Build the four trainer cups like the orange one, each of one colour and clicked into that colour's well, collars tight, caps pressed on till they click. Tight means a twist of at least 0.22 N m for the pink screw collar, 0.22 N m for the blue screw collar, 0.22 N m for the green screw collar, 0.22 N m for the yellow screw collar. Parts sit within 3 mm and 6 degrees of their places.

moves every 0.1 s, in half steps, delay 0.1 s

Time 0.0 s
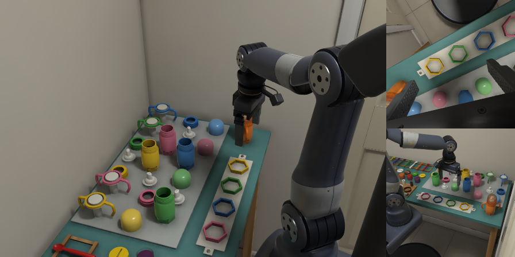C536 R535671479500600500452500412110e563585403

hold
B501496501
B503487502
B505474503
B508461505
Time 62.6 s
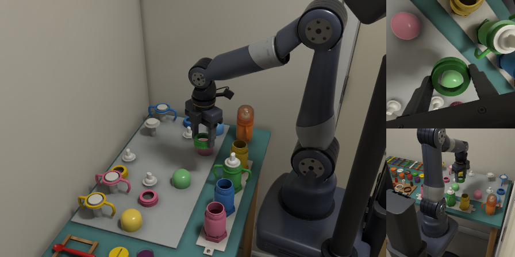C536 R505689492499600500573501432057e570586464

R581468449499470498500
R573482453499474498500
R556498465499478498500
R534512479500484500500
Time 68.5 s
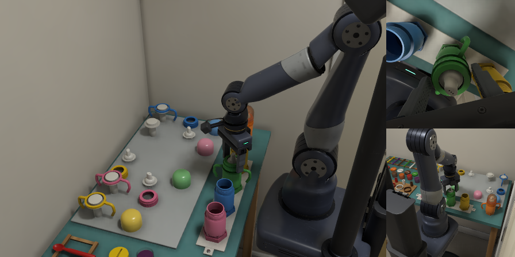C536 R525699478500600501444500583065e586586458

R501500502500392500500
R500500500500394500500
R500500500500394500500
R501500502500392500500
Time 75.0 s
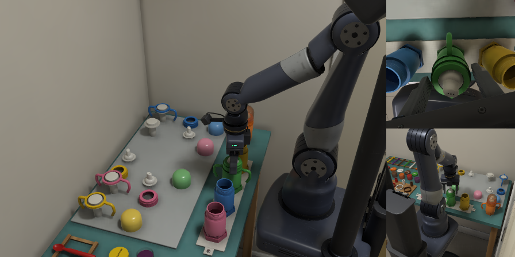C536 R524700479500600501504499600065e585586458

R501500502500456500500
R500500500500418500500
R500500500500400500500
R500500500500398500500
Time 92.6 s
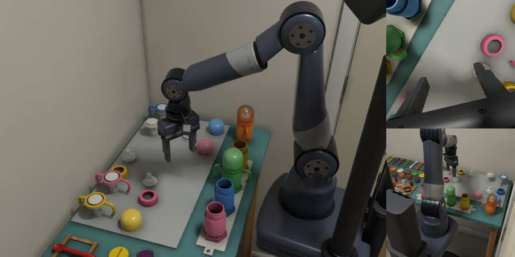C536 R480691476501600500421500439072e550590465

R404526496501464502500
R401528495499464503500
R401528495499462503500
R404526496500462500500
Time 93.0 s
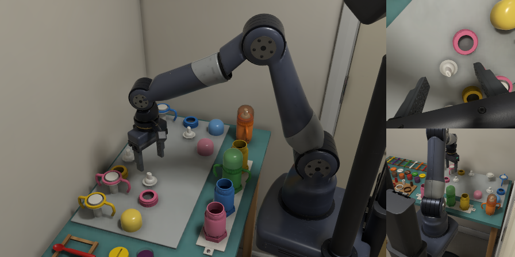C536 R461696475500600500438500422072e536597466

R407526496500464500500
R418522497501470502500
R434518495499476503500
R455512497499482503500
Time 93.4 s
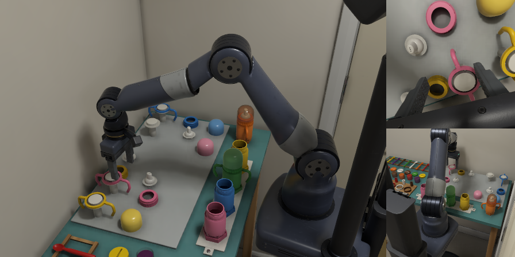C536 R441703474501600500461500408072e518609466

R474506498501488502500
R488500500
hold
hold
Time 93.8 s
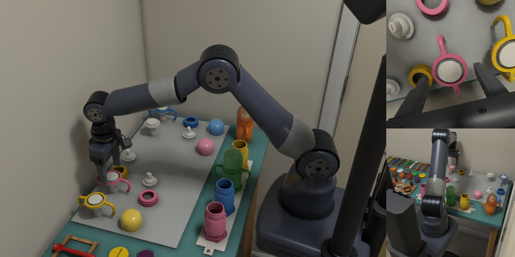C536 R433705474500600500470500405072e513614466

R504498503
hold
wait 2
R504496503
hold
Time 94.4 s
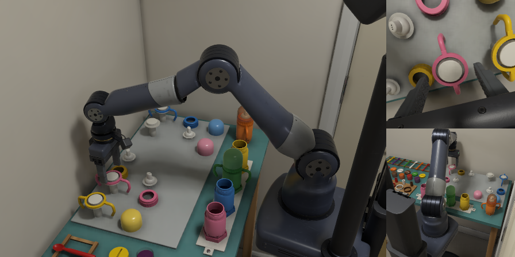C536 R433705474500600500470500405072e513614466

hold
hold
R503516501
R503532501
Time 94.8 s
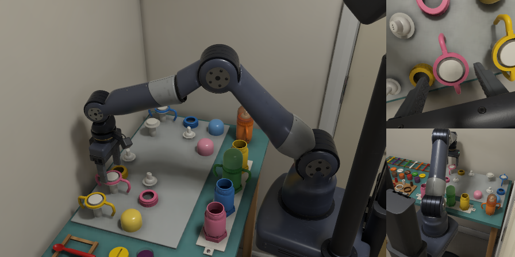C536 R434705474500600500470500405072e513614466

R503526501
R503510501
hold
R503500501
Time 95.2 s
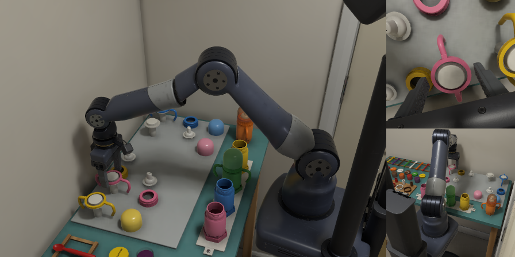C536 R434710474500600500470500405072e512616467

R503498501500500500483
hold
hold
hold
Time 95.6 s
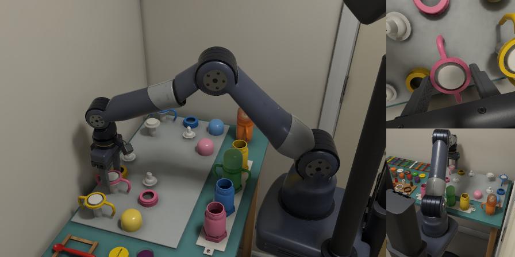C536 R434710474500600500470500405059e512616467

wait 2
R503476501
R504448500
R510420497498498501500
R519410489
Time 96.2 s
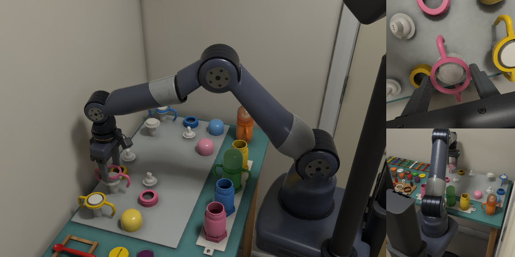C536 R434703474500600500470500405059e513614466

R547422477
R576448463
R591466454502498499500
R594476451
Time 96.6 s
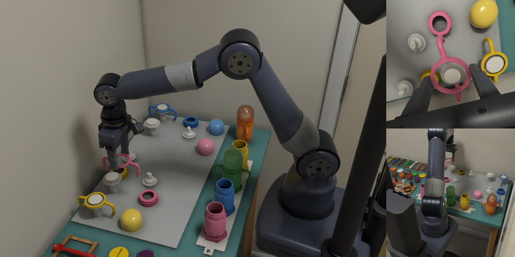C536 R445688468499600500471500404059e525603464

R596480450499498498500
R595480453
R593480453
R593480453
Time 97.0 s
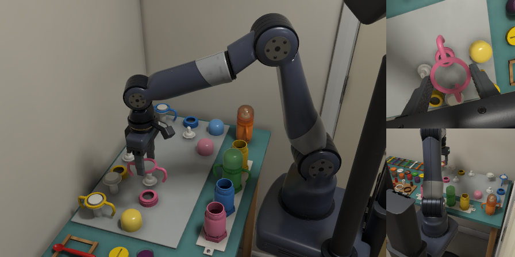C536 R466684457500600500472500404059e543593459

R595480453499498498500
R592480452
R592482452
R592484452500498500500
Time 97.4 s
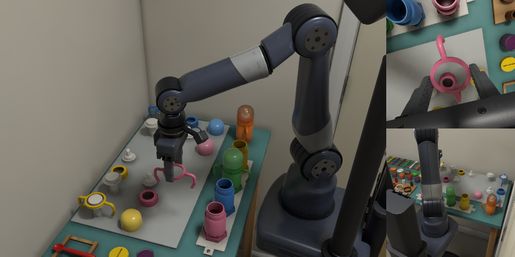C536 R488679444500600500473500404059e566586458

R593490453
R591502454
R573532462
R551562472499498498500
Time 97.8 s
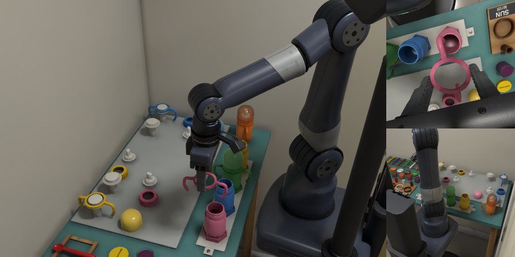C536 R505679435499600501474500403059e578585460

R526572486
R510566497
R501550502
R499532503
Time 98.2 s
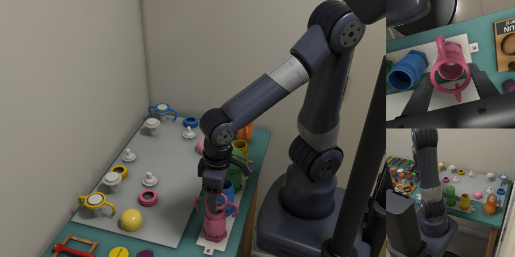C536 R510694432500600501475501403059e575585459

R500514500
hold
hold
hold
hold
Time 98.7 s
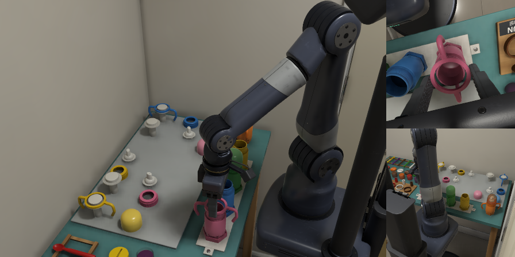C536 R510697432500600500475500403059e573586457

hold
R498500501
hold
R499500503
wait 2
R501508502
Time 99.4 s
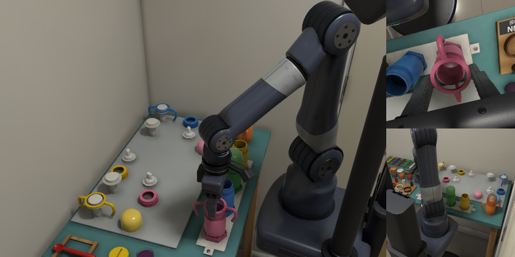C536 R510697432500600500475500403059e572586457

R503516501500498500500
R503522501
R501524502
R499522503498500501500
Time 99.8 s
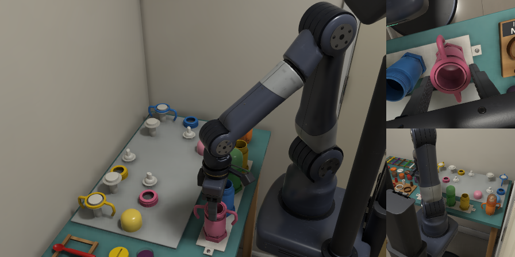C536 R510701432500600500476500403059e570586456

R501516502
R501508502
R500502500
hold
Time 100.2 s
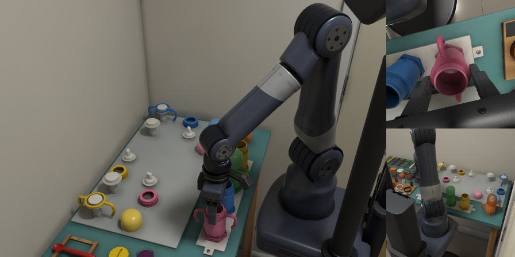C536 R510704432500600500476500403059e568586455

hold
R501500502500500500513
hold
hold
hold
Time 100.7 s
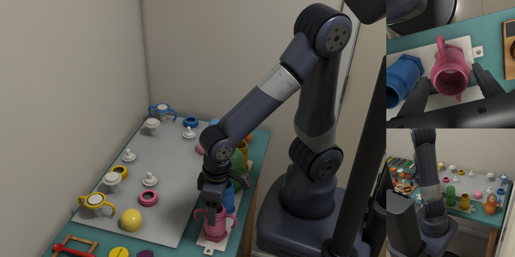C536 R510704432500600500476500403072e567586455

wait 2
R496478505500502500500
R489458513500504500500
R470452532500506500500
R449458553500510500478
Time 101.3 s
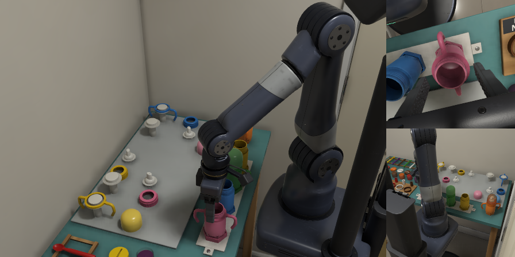C536 R508699433500600500474500403072e570586457

R436476567500510500500
R432494572500510500460
R431506570500510500463
R431514570503510501500
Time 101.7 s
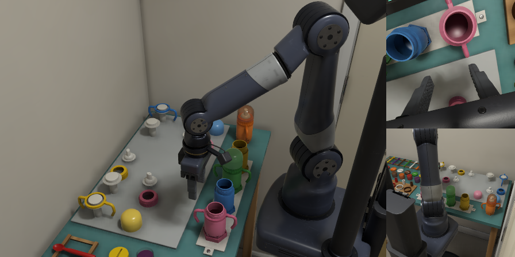C536 R496694447500600499467499406053e565586458

R430518572503510501500
R430520572500510500500
R431520570500510500500
R431520570501510502500
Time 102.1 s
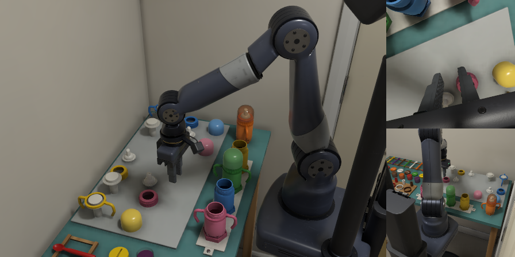C536 R479698464501600499459500409025e547591462

R433522569501510502500
R436526567501510502500
R447532557501510502500
R461534542501508502500
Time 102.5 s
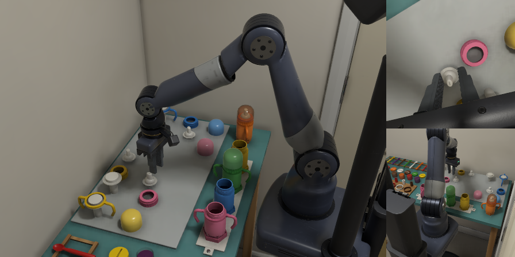C536 R466703477500600499453500412025e536596467

R479530523
R492524511501502502500
R499512503
hold
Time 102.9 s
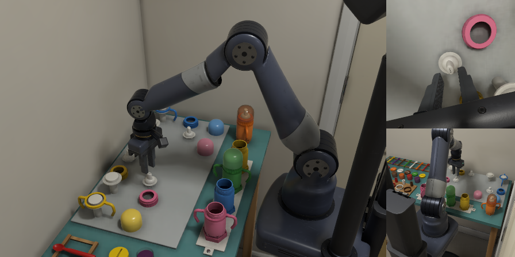C536 R460709484500600500450499414025e529601470

hold
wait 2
R504498498
hold
hold
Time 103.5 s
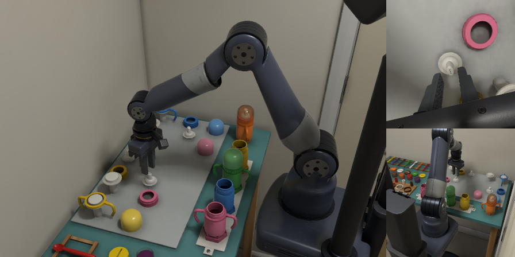C536 R460710483499600500450500414025e529601470

hold
R503522501
R503542501
R501536502
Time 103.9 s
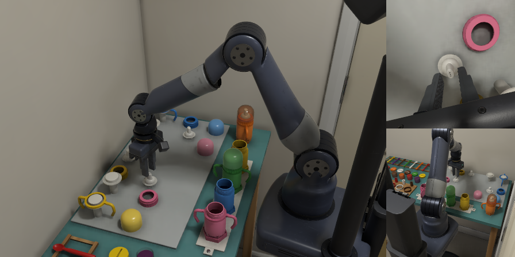C536 R461713483500600500450500414025e528602470

R503518501
hold
R502500499
R500498500500500500484
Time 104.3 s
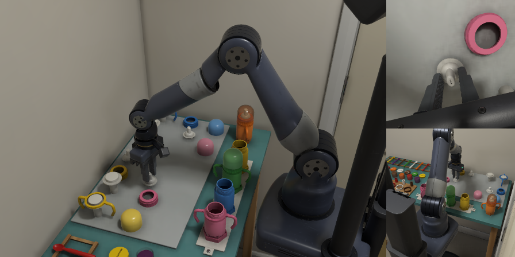C536 R461717483499600500450500414025e526604471

hold
hold
hold
hold
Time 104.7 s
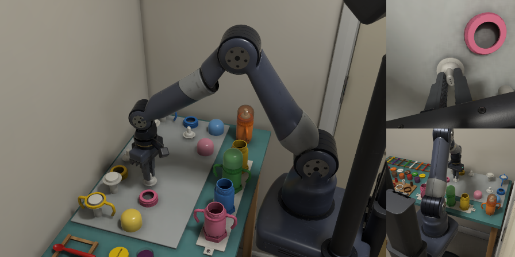C536 R460717483500600500450500414013e525604471

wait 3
R507478496500494500500
R516456487500484500500
R535446467500476500500
R554448448500470500500
R566454437500466500500
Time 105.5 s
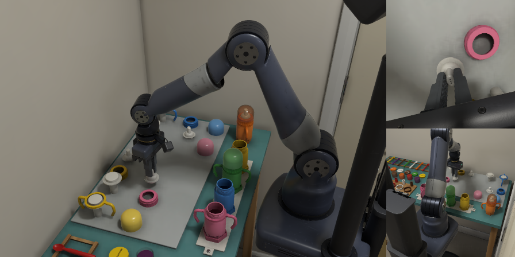C536 R464710480499600500459500409013e532599468

R569460435499466498500
R569464435499466498500
R568466433500466500500
R568466433500468500500
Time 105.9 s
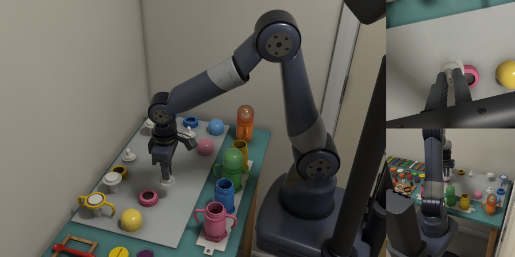C536 R478701465500600500484500401013e547591462

R569466435499466498500
R569466435499466498500
R566466434499468498500
R568466433499466498500
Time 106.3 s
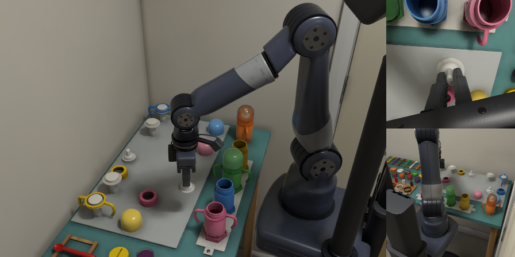C536 R492693450500600500509500400013e563587458

R567470436499466498500
R558484443498472501500
R546498454498478501500
R528510471499484498500
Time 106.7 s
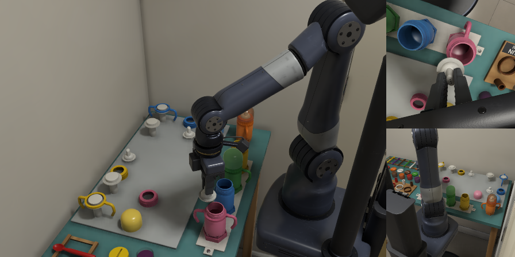C536 R507687435499600500534501406013e578585460

R512518489499490498500
R504512498
hold
hold
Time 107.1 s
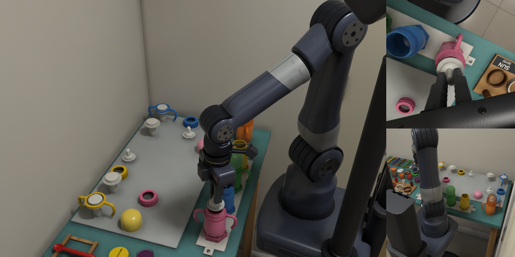C536 R510690432500600500540500408013e577585459

hold
hold
R499502503
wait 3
R500508500
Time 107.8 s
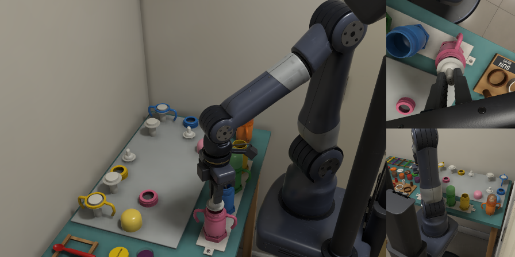C536 R510690432500600500540500408013e577585459

R500516500
R501516502
R501510502
hold
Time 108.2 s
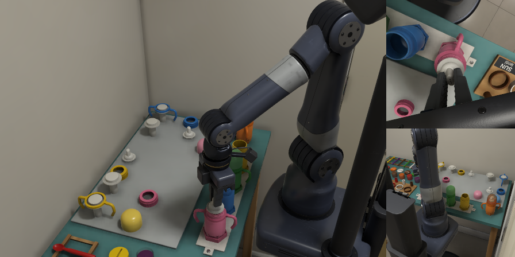C536 R510693432500600500540500408013e575585458

hold
R501500502
hold
R501500502500498500513
hold
R501500502500500500500
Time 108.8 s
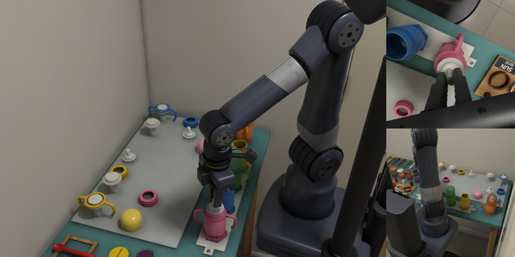C536 R510694432500600500541500409014e575585458

hold
hold
hold
R497478504
R490458508500500500514
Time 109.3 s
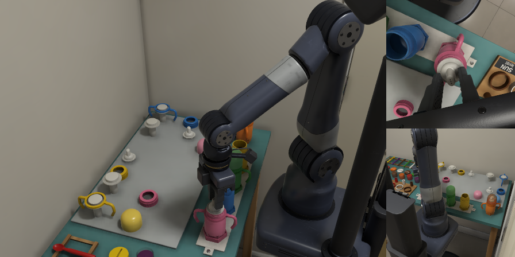C536 R510693432500600500541500409026e574585458

R465466524
R437492539500498500540
R424518549500494500540
R424536549500486500540
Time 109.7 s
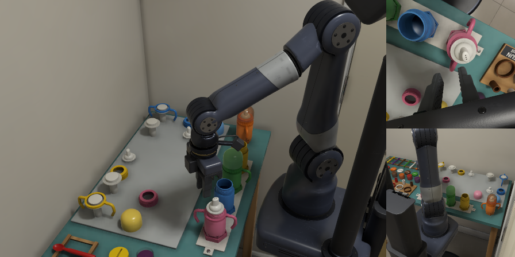C536 R500688438500600500542500409026e572586458

R425548550501476502540
R425552550501468502540
R426550548501464502532
R426550548501464502500
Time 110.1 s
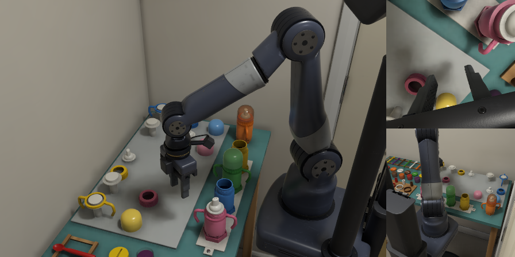C536 R484699449501600500558499419050e555589457

R427552549501464502500
R430550547501464502500
R436544542501470502500
R449534532501476502500
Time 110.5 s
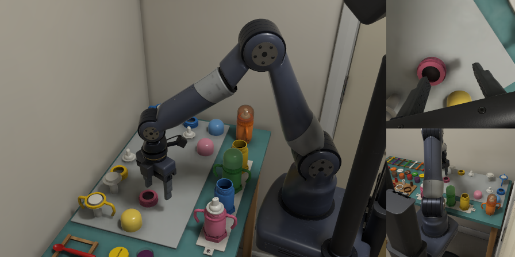C536 R468710459500600500578499437068e536596460

R465522524500482500500
R478514514500488500500
R492506507
hold
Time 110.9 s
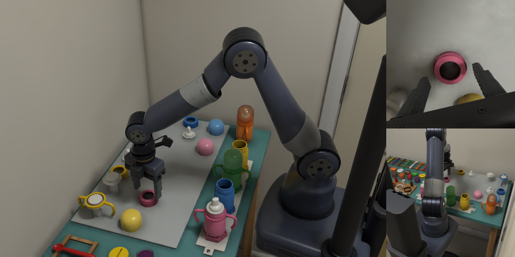C536 R461715464501600500585499447068e527602462

R503498501
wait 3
R503498501
R504498500
hold
hold
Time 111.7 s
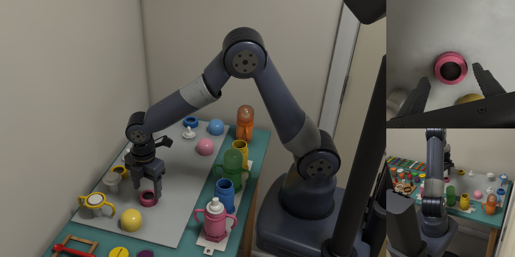C536 R461715464501600500584500446068e527602462

hold
R503522501
R503542501
R501538502
R501518502
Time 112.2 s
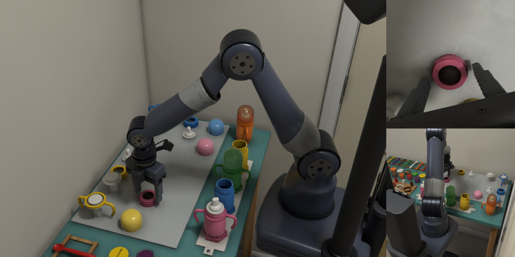C536 R461720464501600500584499446068e525604462

hold
hold
R502498499501500502485
hold
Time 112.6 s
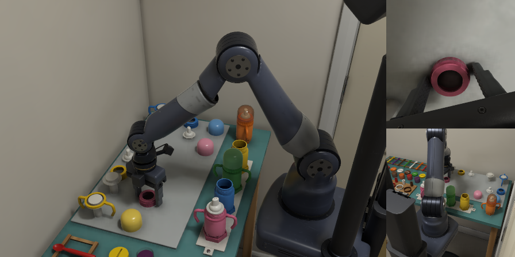C536 R461722464501600500584499446068e523605462

hold
hold
hold
hold
R506476499500492500500
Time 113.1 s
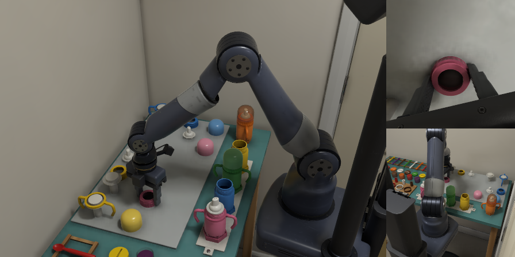C536 R461722464500600500584500446056e524604462

R517452493500484500500
R539434479500476500500
R560430465500470500500
R573430455500468500500
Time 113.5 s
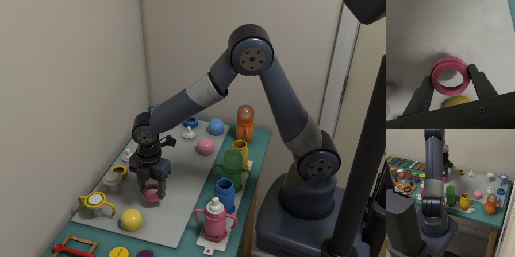C536 R467712460500600500591500458056e530599461

R577436453499466498500
R579440452499466498500
R579440452500466500500
R579442452500468500500
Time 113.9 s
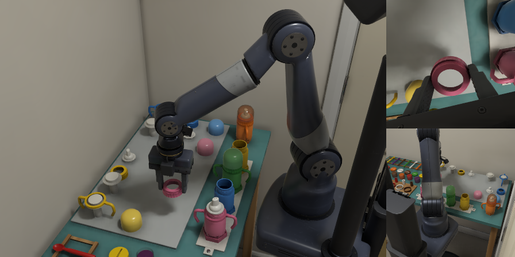C536 R483698450500600500598500483056e550590457

R579442452499468498500
R579444452499466498500
R579452452499468498500
R572474456499472498500
